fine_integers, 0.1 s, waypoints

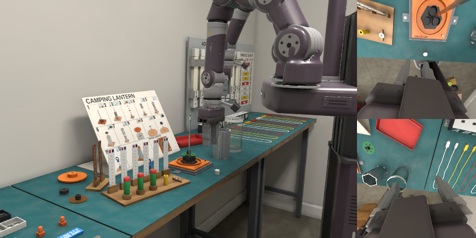R 323 -433 254, 0 0 -100, 0 -100 0, 94. L 314 43 125, 0 0 -100, -45 -89 0, 34. Base. Camera 144 1152 407, 25 -95 -18, -97 -25 2
32264,-43338,25403,-31410,1,32,9400,31399,4320,12490,-30501,7330,21,3413,0,0,0

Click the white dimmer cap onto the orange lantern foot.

32204,-43279,25442,-31410,0,15,9400,28939,993,7911,-30079,9201,-58,3413,26,-31,-8
